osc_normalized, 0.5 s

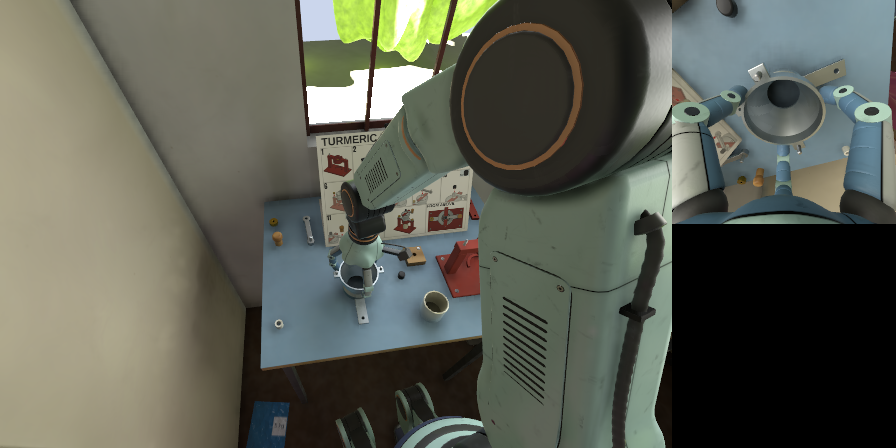R 360 9 72, 0 0 -100, -38 92 0, 87, tips 0 -53 147, 45 25 146, -45 25 146. Base. Camera 49 183 676, 60 -23 -77, -35 -94 0

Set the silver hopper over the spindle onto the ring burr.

[-0.009, -0.060, 0.370, 0.000, -0.001, -0.014, -0.02, 0.000, 0.000, 0.000, 0.000, 0.000, 0.000, 0.000, 0.000, 0.000, 0.000, 0.000, 0.000]
